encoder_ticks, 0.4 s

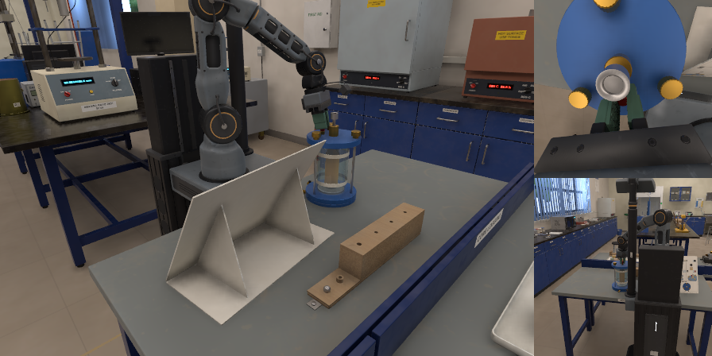R joints -65 -7 133 -14 46 54, 223 279 1070, 22 8 -97, 34 -94 0, 13. Torso joints 539. Base. Camera 875 -553 1334, -68 62 -39, 68 74 -3
1304,1965,3559,1894,2570,2666,13,539,0,0,2048

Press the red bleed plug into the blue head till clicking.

1304,1980,3567,1889,2549,2673,0,539,0,0,2048
